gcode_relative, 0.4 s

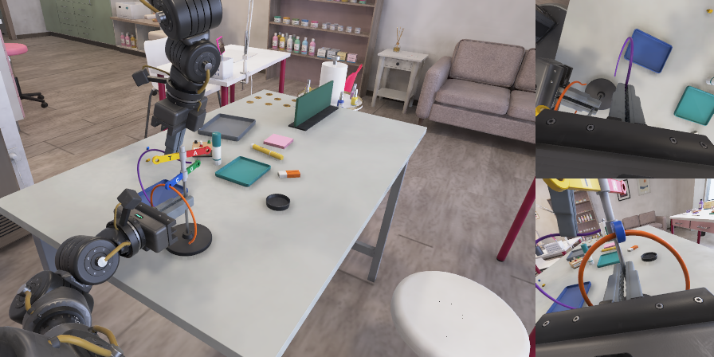R 487 149 100, 91 42 1, 42 -91 0, 6. L 493 227 171, -17 23 -96, 80 60 0, 3. Base. Camera 296 -445 508, 47 73 -50, 86 -51 6

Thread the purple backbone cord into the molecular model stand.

T1 G91 G1 X0.0 Y0.0 Z0.0 A0.0 B0.0 C0.0 S0.2
T2 G91 G1 X0.0 Y0.0 Z0.0 A0.0 B0.0 C0.0 S0.0
